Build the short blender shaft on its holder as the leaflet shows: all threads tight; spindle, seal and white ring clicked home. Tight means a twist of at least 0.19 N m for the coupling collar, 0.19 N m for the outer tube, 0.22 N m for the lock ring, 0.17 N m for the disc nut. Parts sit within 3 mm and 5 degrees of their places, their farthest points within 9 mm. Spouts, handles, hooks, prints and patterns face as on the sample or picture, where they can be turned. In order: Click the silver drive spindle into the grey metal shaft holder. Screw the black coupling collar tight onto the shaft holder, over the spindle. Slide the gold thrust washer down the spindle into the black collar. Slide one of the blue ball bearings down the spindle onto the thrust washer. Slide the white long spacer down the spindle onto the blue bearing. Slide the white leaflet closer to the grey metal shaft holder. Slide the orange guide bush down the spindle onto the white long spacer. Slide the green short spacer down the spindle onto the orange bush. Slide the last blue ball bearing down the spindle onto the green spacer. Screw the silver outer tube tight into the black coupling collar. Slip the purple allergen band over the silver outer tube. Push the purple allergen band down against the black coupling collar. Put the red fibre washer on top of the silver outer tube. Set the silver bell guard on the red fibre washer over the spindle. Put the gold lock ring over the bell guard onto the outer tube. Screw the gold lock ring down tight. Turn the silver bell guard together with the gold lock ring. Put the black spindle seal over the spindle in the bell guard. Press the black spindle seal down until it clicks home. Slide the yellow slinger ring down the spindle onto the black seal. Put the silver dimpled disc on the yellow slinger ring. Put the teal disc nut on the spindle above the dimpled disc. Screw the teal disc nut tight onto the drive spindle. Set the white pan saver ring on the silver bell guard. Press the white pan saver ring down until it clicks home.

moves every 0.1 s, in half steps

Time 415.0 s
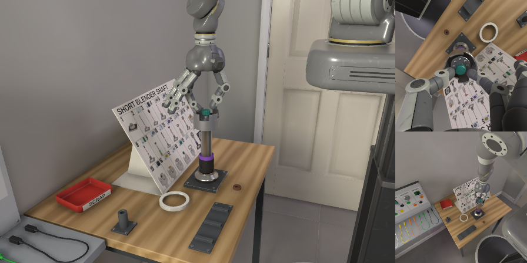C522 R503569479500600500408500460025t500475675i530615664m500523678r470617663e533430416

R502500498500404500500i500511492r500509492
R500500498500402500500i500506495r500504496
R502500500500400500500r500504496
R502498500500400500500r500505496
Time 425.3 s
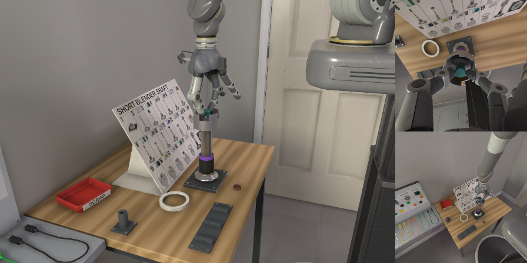C522 R503572479500600500564500577022t500475676i530625657m500520678r470624657e539417444

Rt500510497i500493506m500487495r500494505
Rt500511496i500493506m500485494r500491508
Rt500511497i500492506r500491507
Ri500492506r500492506
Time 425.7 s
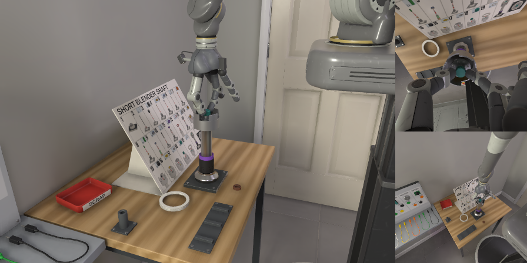C522 R503572479500600500564500577019t500477675i530617663m500519677r470616664e539417444

Ri500492506r500492506
Ri500492505r500492505
R500500502500504500500i500492505r500493505
R500500502500524500500i500492505r500496502
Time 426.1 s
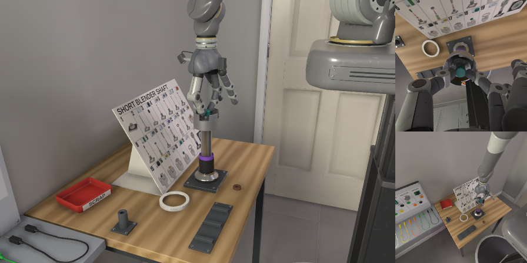C522 R503572479500600500565500576019t500477675i530607670m500519677r470607671e539417444

R500500500500550500500i500492505r500496502
R502500500500578500500i500492504r500501499
R502502500500598500500
R500502500500606500500
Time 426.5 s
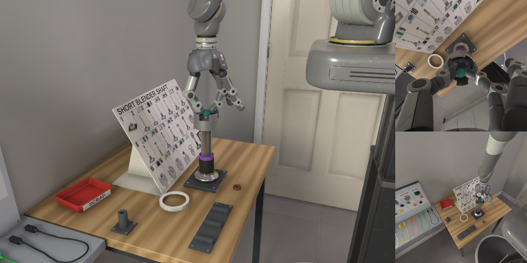C522 R503572478500600500595501530019t500477675i530598675m500519677r470602674e538419439

R500500500500606500500i500497501r500506496
R500500500500606500500
R500502500500606498500
R500502498500604498500
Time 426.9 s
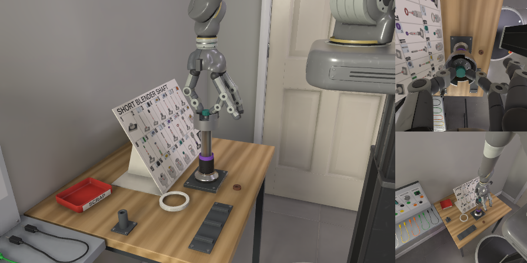C522 R503572478500600500587500451018t500477675i530595676m500519677r470603673e536422431

R500502498500602500500
R500502500500600500500
R500502500500600500500e488526459
R500502500500600500500
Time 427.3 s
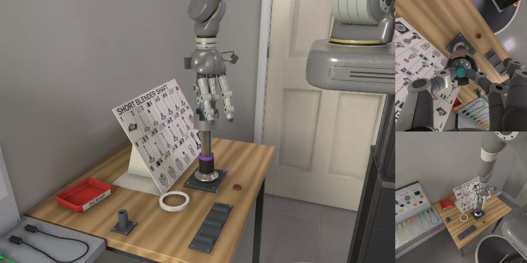C522 R503572478499600500527500404018t500478675i530595676m500519677r470603673e534426423

R500500498500598500500
R500502500498596498500
R500502500498596500500
R498502500500596500500
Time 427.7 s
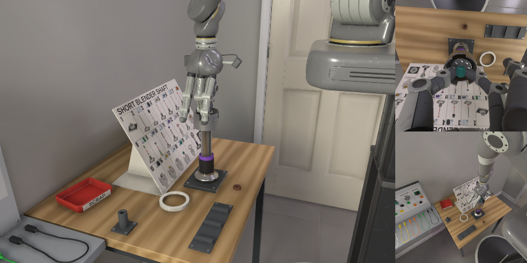C522 R503572478500600500454500411018t500478675i530595676m500519677r470603673e533430418

R500502500500596500500
R500502500498596500500
R498502500498598500500
R498502500500596500500e492516483
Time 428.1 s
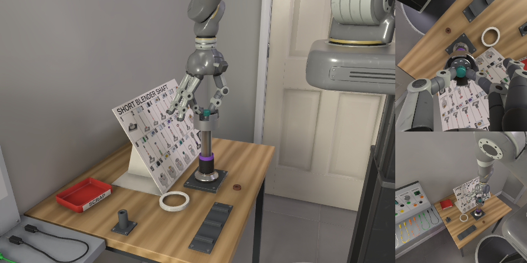C522 R503572478500600500406500466018t500478675i530595676m500519677r470603673e532432415

R500502500500596500500
R500502500498596500500e492518483
R500502502498584500500
R500502502500566500500e495514488
